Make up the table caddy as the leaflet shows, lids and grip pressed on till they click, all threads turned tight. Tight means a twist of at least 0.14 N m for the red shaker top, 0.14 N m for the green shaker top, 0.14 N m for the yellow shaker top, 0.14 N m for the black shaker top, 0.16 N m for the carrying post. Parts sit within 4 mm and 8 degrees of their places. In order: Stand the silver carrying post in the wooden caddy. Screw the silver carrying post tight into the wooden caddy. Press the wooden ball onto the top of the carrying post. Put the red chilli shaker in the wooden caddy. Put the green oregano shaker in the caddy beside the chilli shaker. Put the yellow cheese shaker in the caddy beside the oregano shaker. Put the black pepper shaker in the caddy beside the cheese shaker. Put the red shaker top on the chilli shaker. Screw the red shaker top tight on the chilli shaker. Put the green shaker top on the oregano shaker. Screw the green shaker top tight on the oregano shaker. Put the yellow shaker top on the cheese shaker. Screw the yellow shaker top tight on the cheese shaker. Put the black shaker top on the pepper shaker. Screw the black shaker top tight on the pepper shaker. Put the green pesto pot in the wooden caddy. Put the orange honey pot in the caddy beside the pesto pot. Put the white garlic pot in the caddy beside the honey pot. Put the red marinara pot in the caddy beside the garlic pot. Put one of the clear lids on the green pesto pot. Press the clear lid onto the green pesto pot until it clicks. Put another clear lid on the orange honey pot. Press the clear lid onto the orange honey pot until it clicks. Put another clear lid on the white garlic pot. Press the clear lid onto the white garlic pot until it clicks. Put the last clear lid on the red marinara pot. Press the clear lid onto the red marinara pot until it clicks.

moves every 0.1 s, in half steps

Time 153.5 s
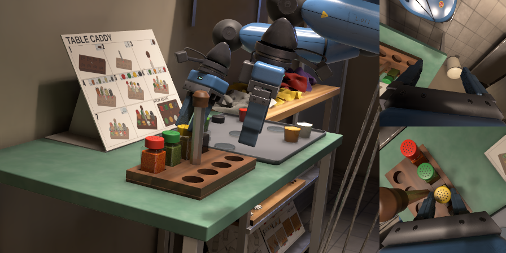C513 R507578597466591477442499582039e607517607 L534559514483598503480500402094e622507496

R500500500500504500500
hold
hold
R499500498499496498500
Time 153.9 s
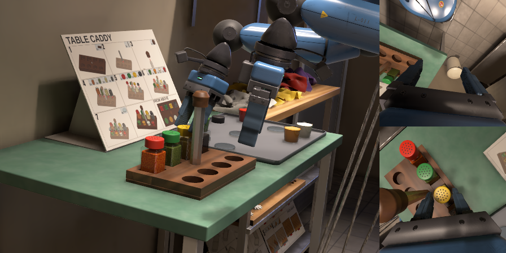C513 R507578597466591477443499582047e607517607 L534559514483598503480500402094e622507496

R499500498499464498500
R500500500500426500500
R499500502500402500500
R498500501500394500500
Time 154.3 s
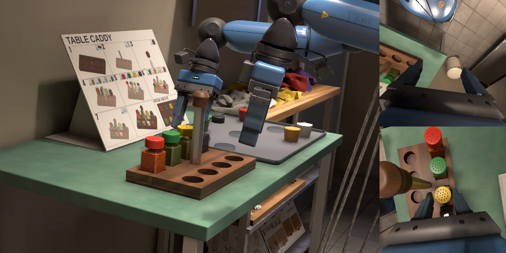C513 R507578597481591465412500547047e598516609 L534559514483598503480500402094e622507496

R498498501500390500500
R500498500500390500500
R500498500502390499500
R499500498502390499500
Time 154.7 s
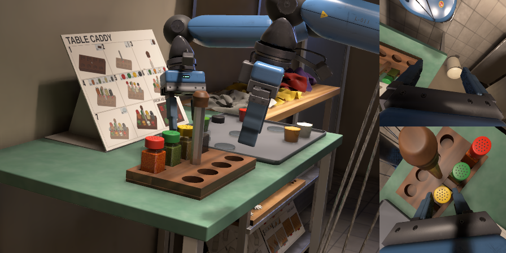C513 R507578597517592464410500456047e577509611 L534559514483598503480500402094e622507496

R499498498500390500500
R500498500500390500500
R500498500500390500500
R500498500500390500488
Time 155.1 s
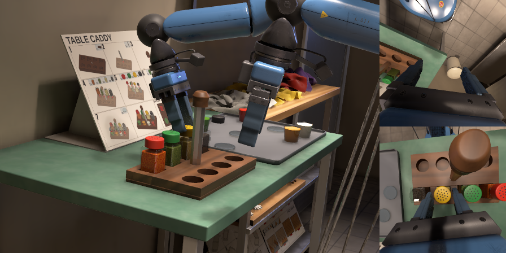C513 R507578597539591489473500404047e561500606 L534559514483598503480500402094e622507496

R500500500500420500500
R499500498500464500500
hold
hold
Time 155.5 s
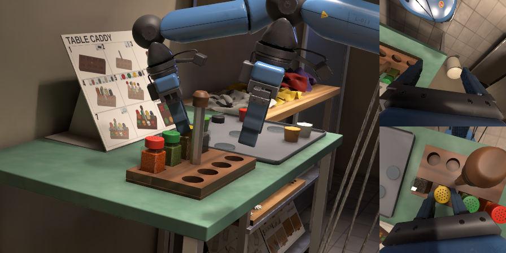C513 R507578597541591500500500400039e558497602 L534559514483598503480500402094e622507496

hold
hold
R500500500500500500494
hold
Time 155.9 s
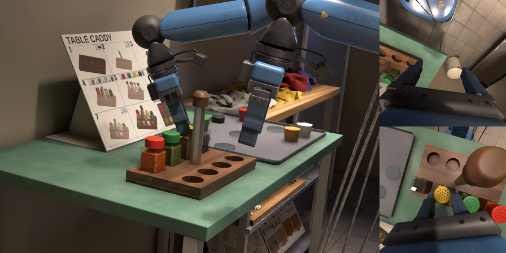C513 R507578597541591500500500400039e558497603 L534559514483598503480500402094e622507496

hold
R502500501501548502500
R501500502501594502500
R501500502500610500500
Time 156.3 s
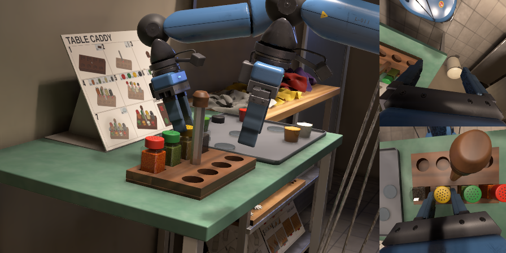C513 R507578597536592482455500411039e561500606 L534559514483598503480500402094e622507496

R501500502500610500500
R502502499500610500500
R502502499500610500500
R502500499500608500500
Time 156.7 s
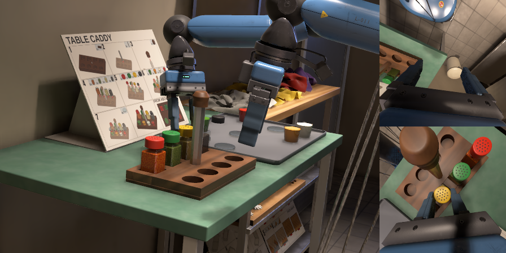C513 R507578597510592461403499474039e577509611 L534559514483598503480500402094e622507496

R502502499499610498500
R501502498499610498500
R501502498500610500500
R501502498500606500500
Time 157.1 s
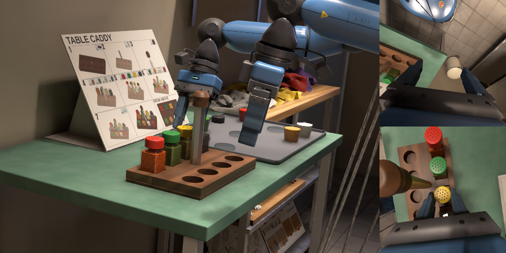C513 R507578597477591467416499554040e598516609 L534559514483598503480500402094e622507496

R501502498498600499510
R500500500498568499508
R500500500500526500500
R500502500
